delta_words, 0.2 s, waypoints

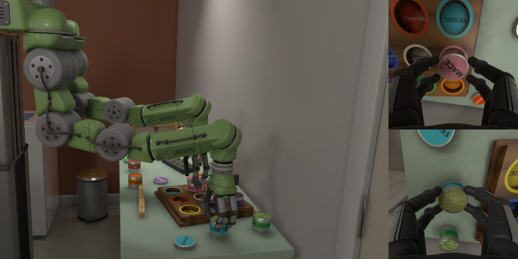R 93 469 958, 0 100 0, -40 0 92, 36, tips 18 -26 147, 18 26 147, -18 27 146, -18 -27 146. L 23 436 1241, 0 100 0, -38 0 92, 49, tips 19 32 146, 18 -32 147, -18 -33 146, -18 33 146. Base. Camera 515, 1 21 98, 100 -4 0

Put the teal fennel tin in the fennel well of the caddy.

R right 0 tipaway 0 close 15t500506498i500491498m500491498r500510498 L left 1 up 9 tipaway 0 open 6t500503500i500497500m500497500r500502500 B500500500
